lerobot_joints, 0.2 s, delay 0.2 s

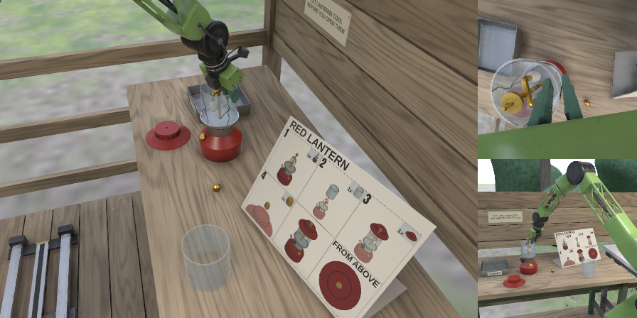R joints -2 41 95 0 21 1, 996 35 216, 39 1 -92, 3 -100 0, 17. Torso joints 632. Camera 368 -642 800, 52 54 -66, 72 -69 0
{"j1.pos": -2.1, "j2.pos": 41.4, "j3.pos": 94.9, "j4.pos": -0.3, "j5.pos": 21.0, "j6.pos": 0.6, "grip.pos": 16, "t1.pos": 632.0}

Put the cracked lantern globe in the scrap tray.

{"j1.pos": -2.1, "j2.pos": 41.7, "j3.pos": 95.1, "j4.pos": -0.4, "j5.pos": 20.4, "j6.pos": 0.6, "grip.pos": 16, "t1.pos": 632.1}
